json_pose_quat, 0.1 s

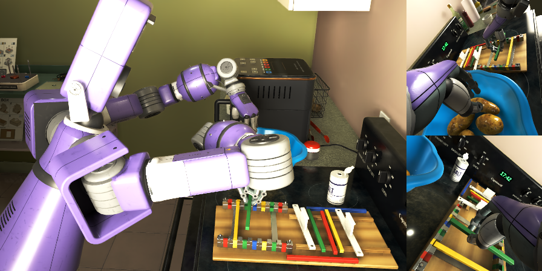R 463 -150 82, 5 -3 -100, 77 -64 6, 5, tips 15 38 124, 23 58 125, 6 57 125, -10 42 56. L 590 53 172, 0 0 -100, -4 100 0, 17, tips 15 -31 125, 24 -63 126, 6 -63 126, -10 -40 66. Base. Camera -136 -852 693, 49 77 -41, 84 -54 0
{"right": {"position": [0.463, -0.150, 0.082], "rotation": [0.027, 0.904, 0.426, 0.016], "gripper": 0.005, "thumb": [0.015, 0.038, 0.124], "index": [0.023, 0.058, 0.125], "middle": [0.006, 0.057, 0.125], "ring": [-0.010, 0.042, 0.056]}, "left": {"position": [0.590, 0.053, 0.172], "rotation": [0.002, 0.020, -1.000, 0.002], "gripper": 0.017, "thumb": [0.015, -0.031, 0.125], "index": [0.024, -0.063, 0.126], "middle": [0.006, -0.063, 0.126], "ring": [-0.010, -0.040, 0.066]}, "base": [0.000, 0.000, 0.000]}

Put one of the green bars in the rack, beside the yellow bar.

{"right": {"position": [0.461, -0.149, 0.069], "rotation": [0.025, 0.904, 0.426, 0.013], "gripper": 0.000, "thumb": [0.018, 0.058, 0.116], "index": [0.021, 0.047, 0.121], "middle": [0.005, 0.047, 0.120]}, "left": {"position": [0.591, 0.053, 0.171], "gripper": 0.018, "index": [0.023, -0.063, 0.126], "middle": [0.006, -0.064, 0.126]}}
